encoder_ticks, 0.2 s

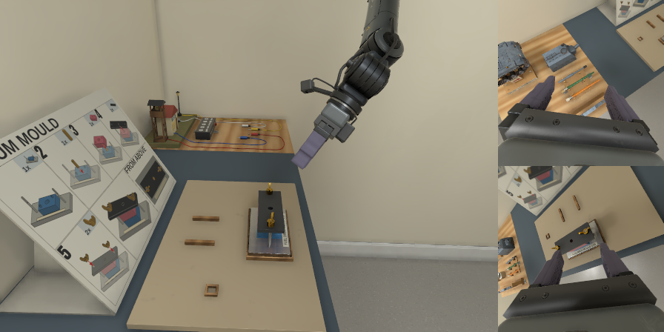R joints 50 83 -119 136 19 -38 -77, 297 -265 160, 56 23 -79, -21 -89 -41, 70. L joints -38 43 38 127 -65 -12 -139, 358 389 248, 57 -35 -74, -64 -75 -14, 94. Torso joints 723. Base. Camera 396 308 432, 2 -89 -45, -100 -3 2
2616,2987,693,3595,2262,1616,1169,70,1617,2537,2484,3489,1303,1907,471,94,723,0,0,2048

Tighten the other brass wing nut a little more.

2540,2978,650,3582,2478,1716,826,73,1617,2537,2484,3490,1303,1907,471,94,723,0,0,2048
